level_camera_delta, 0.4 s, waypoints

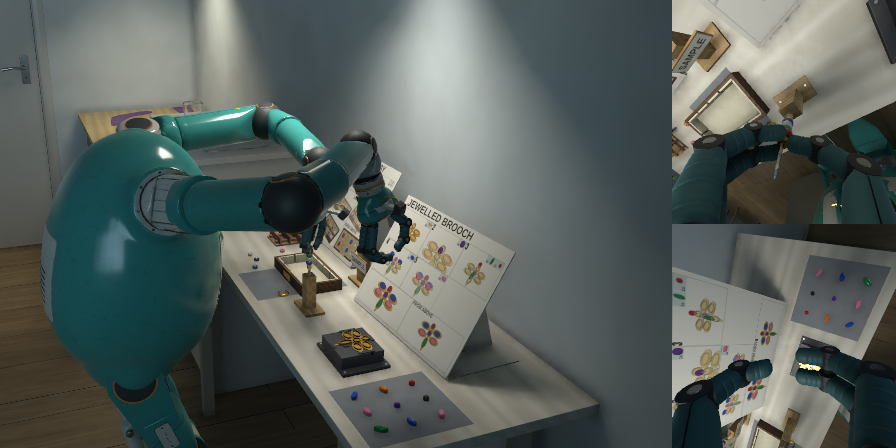R 123 577 1409, 33 94 6, -70 29 -65, 22, tips 0 -20 130, 12 19 131, -12 19 130. L -51 686 1706, -9 98 18, -29 15 -94, 2, tips 0 11 129, 12 -6 130, -12 -10 131. Base. Camera 846, 1 34 94, 100 -2 0

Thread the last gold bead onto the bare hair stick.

R500500500500500500501t500500500i500499500m500500500 L500502500500500500502t500502500i500498500m500498500
